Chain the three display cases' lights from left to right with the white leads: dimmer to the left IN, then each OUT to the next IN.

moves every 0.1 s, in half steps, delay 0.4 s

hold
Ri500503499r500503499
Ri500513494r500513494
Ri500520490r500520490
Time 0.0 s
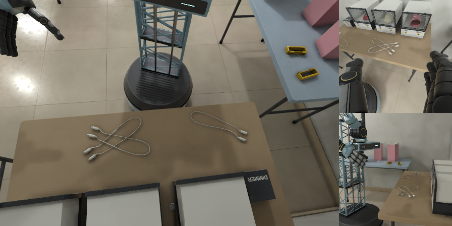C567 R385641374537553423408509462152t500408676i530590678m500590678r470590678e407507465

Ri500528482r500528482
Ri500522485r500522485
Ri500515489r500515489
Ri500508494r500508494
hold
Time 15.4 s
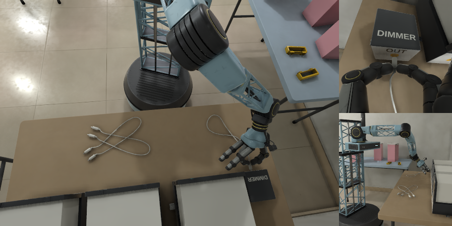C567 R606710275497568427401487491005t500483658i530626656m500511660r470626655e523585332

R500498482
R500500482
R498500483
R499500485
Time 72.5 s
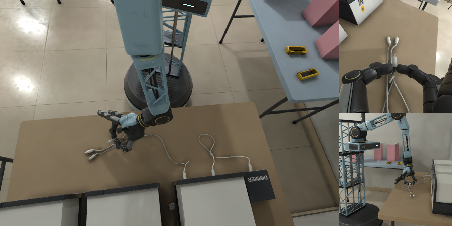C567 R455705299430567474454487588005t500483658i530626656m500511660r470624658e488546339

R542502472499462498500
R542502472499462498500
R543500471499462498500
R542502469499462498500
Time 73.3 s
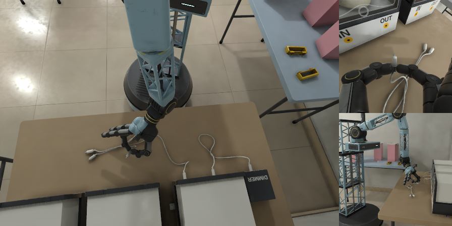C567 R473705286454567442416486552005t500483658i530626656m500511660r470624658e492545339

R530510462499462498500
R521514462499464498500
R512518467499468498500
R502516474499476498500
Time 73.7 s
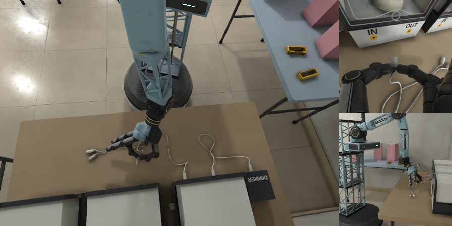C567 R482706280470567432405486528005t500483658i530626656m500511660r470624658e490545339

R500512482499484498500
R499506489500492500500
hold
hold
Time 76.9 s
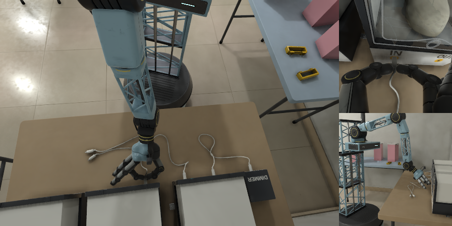C567 R489711259497562422401487493005t500483658i530626656m500511660r470624658e478555337

R499498503
R498498505
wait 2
Rt500506496m500490494r500498502
Rt500500499m500499500r500499500
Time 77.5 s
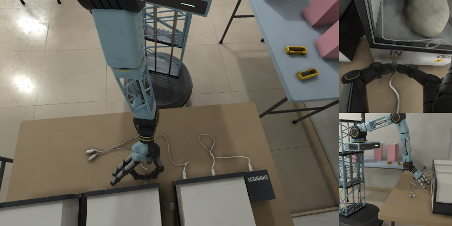C567 R489711259497562422401487494005t500483658i530626656m500511660r470624658e478555337

Rt500499500m500501500r500500499
Rt500499500r500501499
Rt500498500m500502500
Rm500502500
Rt500495500m500507500
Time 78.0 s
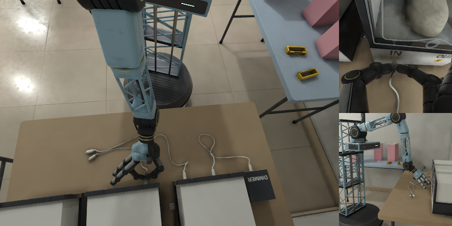C567 R489710260497562421401487494005t500482658i530626656m500511661r470622659e478555337

Rt500493500m500509500r500501500
Rt500495500i500499501
Rt500498500
hold
hold
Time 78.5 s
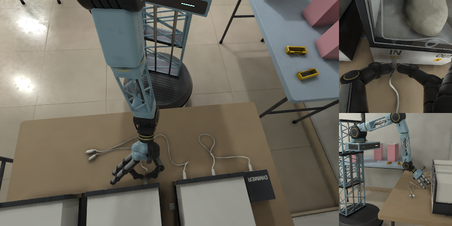C567 R488710260497562421401487494010t500480658i530626656m500514661r470624658e478555337

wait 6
R499492507
R499476519500504500500
R496460531500512500500
R494454539502522499500
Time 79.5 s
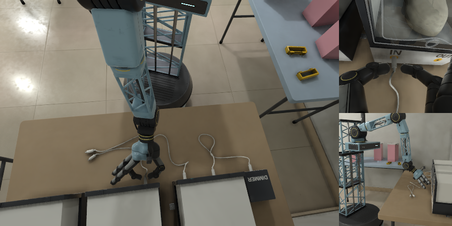C567 R489710260497562421401487494022t500476658i530625657m500521661r470625657e478555337

R484456542503530501500
R469464545503536501500
R456478546503538501500
R443490539503538501500
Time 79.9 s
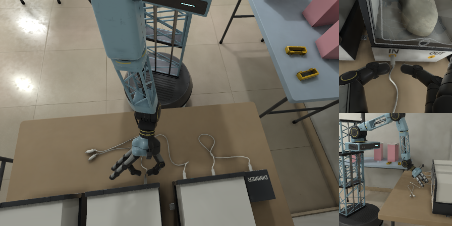C567 R488705264493562422401488499022t500476658i530625657m500521661r470624657e479550338

R438502532503538501500
R437510526502540499500
R437514526502540499500
R436516524503538501500e510516493
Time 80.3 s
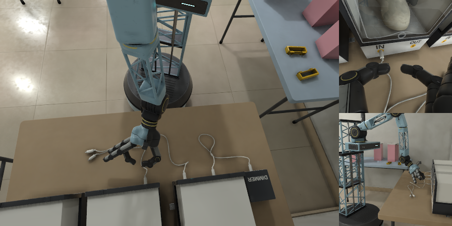C567 R481699274475563427403488523022t500476658i530625657m500521661r470624657e484541341

R436518524503538501500e510516493
R437522526503538501500e504520491
R436524529502538499500e500522491
R439524530502538499500e494522492
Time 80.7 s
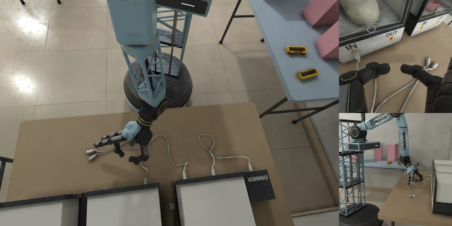C567 R467701280457565437413488548022t500476658i530625657m500521661r470624657e485542341

R446522530502536499500
R454522529502532499500
R463520524502526499500
R473514517502520499500
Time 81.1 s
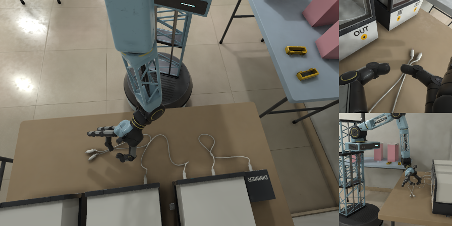C567 R454705286443566451428488568022t500476658i530625657m500521661r470624657e485545339

R483508511503512501500
R492504506
R499500503500502500500
R500500500
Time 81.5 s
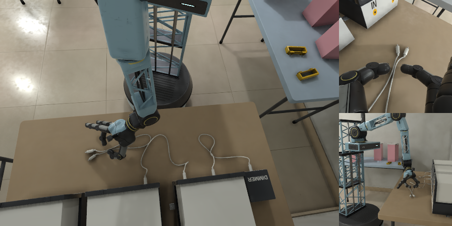C567 R445709291434567465444488582022t500476658i530625657m500521661r470624657e482549338

hold
hold
R478512489501500502500
R458526477
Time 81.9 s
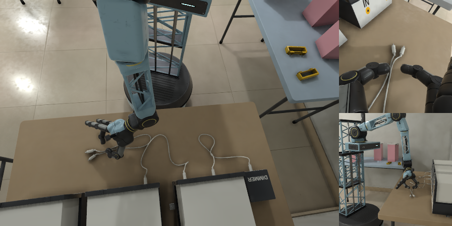C567 R443710292433567468447488584022t500476658i530625657m500521661r470624657e482551338

R452534473
R463530477
R476524485
R484522490
R487516493
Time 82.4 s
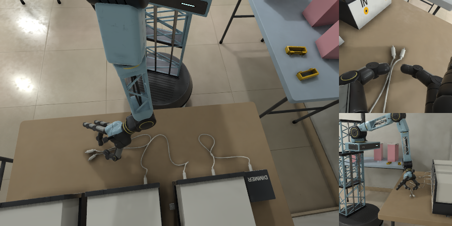C567 R438714289432566468448487584022t500476658i530625657m500521661r470624657e479556337

R489506492
R489500492m500500499
R488502495
R492504497
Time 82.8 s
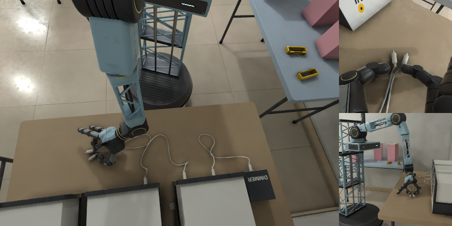C567 R433719286432567468447487584022t500476658i530625657m500521661r470624657e476561336

R496506497m500501500
hold
hold
hold
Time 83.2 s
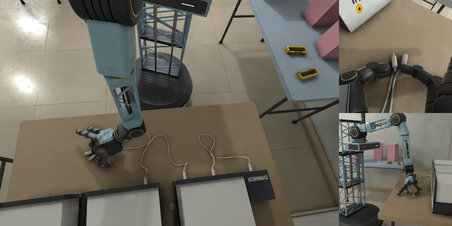C567 R430720285432566468447487584022t500476658i530625657m500521660r470624657e475561336

R498504501t500503501m500497501
R498506501501502502500t500504501m500496501
Rm500496501
Rt500503501m500495500
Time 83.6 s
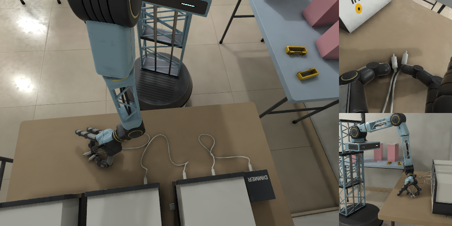C567 R430720284433566468447487584021t500477657i530625657m500522660r470624657e475562336

Rt500503501m500494500
hold
Rt500503500m500495499
Rt500503500m500494499
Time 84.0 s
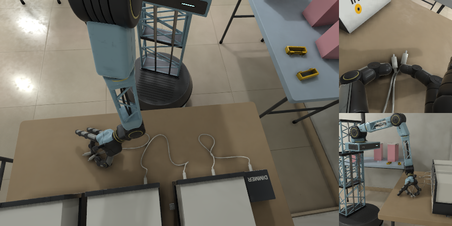C567 R430720284432566468448487584015t500480657i530625657m500519660r470624657e475562335

Rt500503500m500495500
Rt500501499m500497498
Rt500506496i500497503m500488493r500496503
Rt500511493i500493506m500481488r500493506
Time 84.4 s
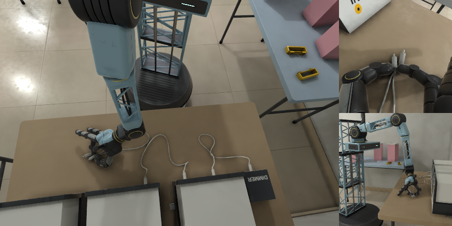C567 R430720284432566468448487584006t500483658i530625657m500513660r470624657e475562335

Rt500513493i500493506m500479487r500493506
Ri500492506r500492506
Ri500492506r500492506
Rt500514492i500492506r500492506
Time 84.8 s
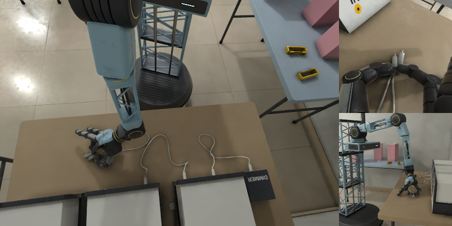C567 R430720284432566469448487585005t500483657i530623658m500512660r470623658e475562335

Ri500492505m500479486r500492506
Ri500492505
Ri500507495r500507494
Ri500512492r500511490
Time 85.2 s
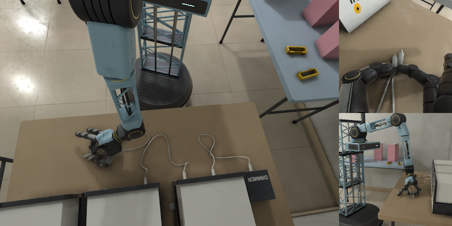C567 R430720285432566469448486584005t500483658i530614666m500511660r470620661e476562335

hold
Ri500507495r500507493
Ri500504496r500499500
Ri500504496r500497503
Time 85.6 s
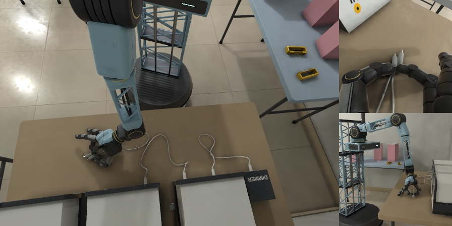C567 R430720285432566469448486584005t500483658i530608670m500511660r470620661e476562335

Ri500507494
hold
hold
hold
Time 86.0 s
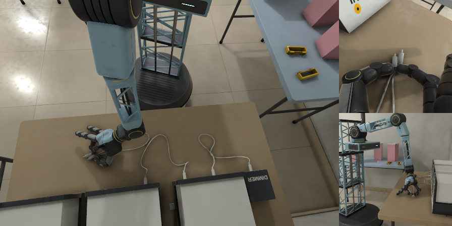C567 R430720285432566469448487585005t500483658i530619662m500512660r470630652e475562335

R500490500500496500500
R500474500500492500500
R500460500500482500500
R501454502500470500500
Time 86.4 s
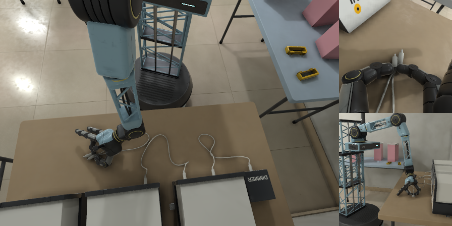C567 R430720285432566468448487584005t500483658i530627655m500512660r470627655e475562335

R508454498502464499500
R517456493502462499500
R529466487500462500500
R537478485500460500500
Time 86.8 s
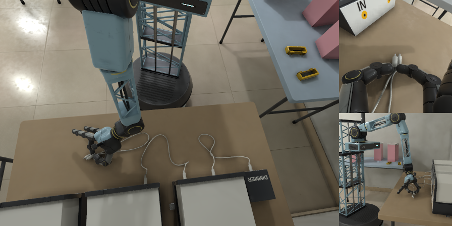C567 R430714284435566462441487579005t500483658i530626655m500511660r470627655e475557337

R540488481499460498500
R542494480499460498500
R543500480499462498500
R544502477500460500500
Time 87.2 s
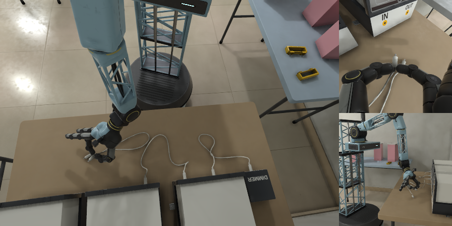C567 R435706282447566447421486560005t500483658i530626655m500511660r470627655e471547341

R543504475500460500500
R540506472499460498500
R536510470501460497500
R533514467501460497500
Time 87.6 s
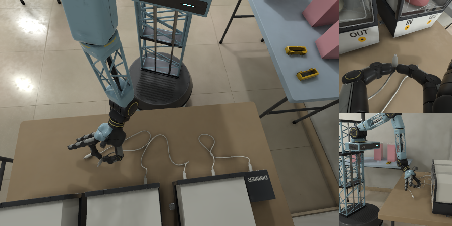C567 R445705277466567434407486533005t500483658i530626655m500511660r470627655e465545344

R521518467499464498500e458522506
R511520469499468498500e454528506
R505516475499476498500
R500512482499482498500
